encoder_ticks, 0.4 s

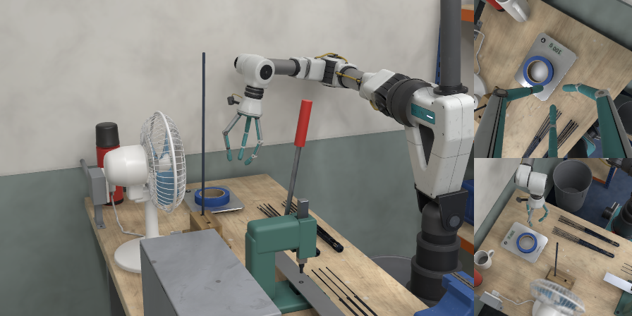R joints -31 91 46 110 -91 86 14, 469 -436 149, 23 1 -97, -97 -11 -23, 48, tips 0 -30 200, 26 15 200, -26 15 200. Torso joints 286. Base. Camera 1038 1529 816, -26 -91 -31, -96 28 -1
1699,3082,2566,3295,1016,3028,2208,48,0,-30,200,26,15,200,-26,15,200,286,0,0,2048

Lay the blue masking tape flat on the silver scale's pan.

1708,3080,2572,3297,1020,3047,2208,48,0,-30,200,26,15,200,-26,15,200,286,0,0,2048
